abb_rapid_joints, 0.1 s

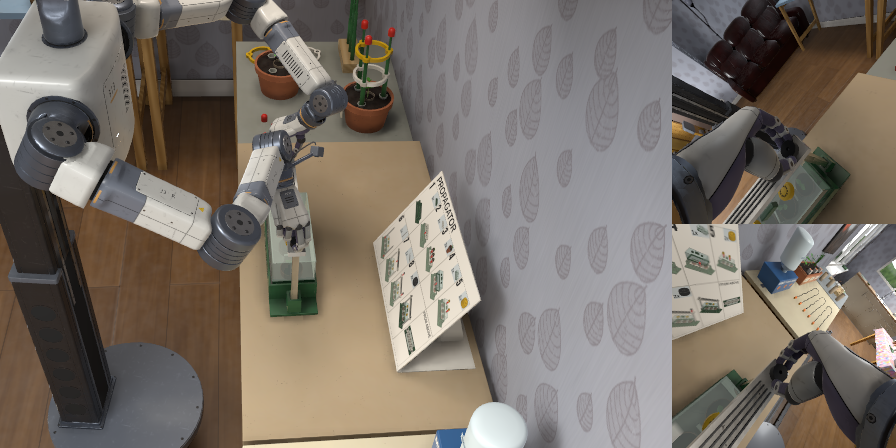R joints 62 7 -91 88 40 -115 142, 488 -18 1037, 0 0 -100, 45 -89 0, 23, tips 15 28 124, 24 66 126, 6 65 125, -10 43 55, -22 42 50. L joints 80 42 -111 84 104 -95 -152, 446 293 1036, 0 0 -100, 97 -22 0, 21, tips 15 -28 124, 24 -64 125, 6 -62 125, -10 -42 56, -22 -42 51. Torso joints 930. Camera 522 -1214 2295, 3 71 -71, 100 2 7
T_ROB_R: MoveAbsJ [62.0,6.6,-91.3,88.0,40.3,-115.2,142.1], vmax, fine, tool0;
T_ROB_R: g_MoveTo 22.5;
T_ROB_R: Set_thumb [15.3,28.0,124.2];
T_ROB_R: Set_index [23.5,65.9,125.6];
T_ROB_R: Set_middle [6.1,65.3,124.9];
T_ROB_R: Set_ring [-9.7,42.6,55.5];
T_ROB_R: Set_little [-21.9,41.9,50.5];
T_ROB_L: MoveAbsJ [80.5,42.3,-110.6,84.5,103.6,-95.0,-152.1], vmax, fine, tool0;
T_ROB_L: g_MoveTo 20.6;
T_ROB_L: Set_thumb [15.3,-27.5,123.7];
T_ROB_L: Set_index [23.8,-64.3,125.5];
T_ROB_L: Set_middle [6.4,-62.0,124.5];
T_ROB_L: Set_ring [-10.4,-42.3,56.0];
T_ROB_L: Set_little [-21.8,-41.6,51.4];
Set_torso [929.9];

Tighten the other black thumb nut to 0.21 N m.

T_ROB_R: MoveAbsJ [62.5,6.6,-91.8,88.1,41.0,-115.0,142.5], vmax, fine, tool0;
T_ROB_R: g_MoveTo 7.2;
T_ROB_R: Set_thumb [17.4,40.5,121.0];
T_ROB_R: Set_index [22.4,58.7,123.9];
T_ROB_R: Set_middle [6.0,60.1,123.7];
T_ROB_R: Set_ring [-10.1,42.0,56.0];
T_ROB_R: Set_little [-21.5,41.9,50.5];
T_ROB_L: MoveAbsJ [80.5,42.4,-110.6,84.7,103.5,-95.0,-152.0], vmax, fine, tool0;
T_ROB_L: g_MoveTo 6.0;
T_ROB_L: Set_thumb [17.3,-45.9,118.0];
T_ROB_L: Set_index [22.1,-53.3,122.2];
T_ROB_L: Set_middle [6.1,-56.6,122.1];
T_ROB_L: Set_ring [-10.6,-42.5,55.6];
T_ROB_L: Set_little [-21.1,-40.7,52.2];
